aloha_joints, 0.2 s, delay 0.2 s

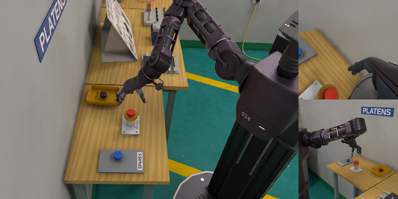R joints 29 115 -52 140 44 -53 92, 326 -393 998, 0 0 -100, 84 -54 0, 81, tips 14 -11 103, 20 89 104, 6 90 105, -8 34 54, -18 33 50. Torso joints 691. Base. Camera 794 210 1758, -49 -52 -70, -77 64 6
[0.499, 2.002, -0.909, 2.442, 0.776, -0.918, 1.598, 1.00, 0.014, -0.011, 0.103, 0.020, 0.089, 0.104, 0.006, 0.090, 0.105, -0.008, 0.034, 0.054, -0.018, 0.033, 0.050, 0.691, 0.000, 0.000, 0.000]

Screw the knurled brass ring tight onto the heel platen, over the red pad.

[0.504, 2.042, -0.866, 2.444, 0.854, -0.904, 1.558, 1.00, 0.013, -0.011, 0.104, 0.020, 0.090, 0.104, 0.006, 0.090, 0.105, -0.008, 0.034, 0.055, -0.017, 0.033, 0.049, 0.691, 0.000, 0.000, 0.000]
